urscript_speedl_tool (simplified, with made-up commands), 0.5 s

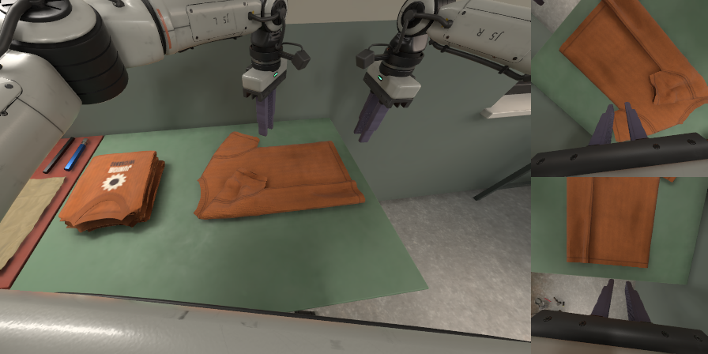R 272 335 417, 0 100 0, -7 0 100, 26. L 2 334 442, 0 100 0, -48 0 -88, 26. Base. Head 5 52. Camera 1237, 0 79 62, 100 0 0

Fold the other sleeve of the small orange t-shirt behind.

right: speedl(in_tool([0.052, 0.070, 0.057, 0.01, 0.00, -0.06]), a=5)
right: rq_move(180)
left: speedl(in_tool([-0.103, -0.023, 0.059, 0.00, 0.00, -0.05]), a=5)
left: rq_move(176)
set_base([0.000, 0.000, 0.000])
set_head([0.00, 0.00])
